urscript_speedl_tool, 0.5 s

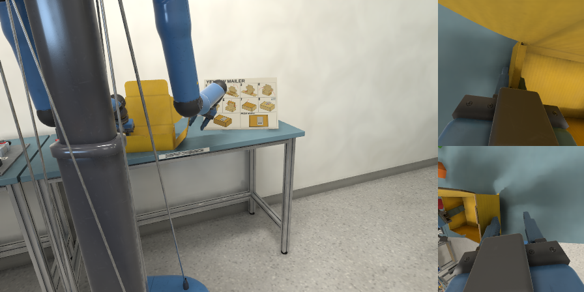R -124 364 1302, -52 82 25, 85 47 24, 52. L -467 431 1275, -3 95 32, 100 0 8, 14. Base. Camera 1302, -1 34 94, 100 4 0

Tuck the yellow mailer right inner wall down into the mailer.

speedl(in_tool([-0.006, -0.130, 0.058, 0.00, 0.00, 0.00]), a=5) # right
rq_move(113) # right
speedl(in_tool([0.000, 0.000, 0.000, 0.00, 0.00, 0.00]), a=5) # left
rq_move(225) # left
set_base([0.000, 0.000, 0.000])
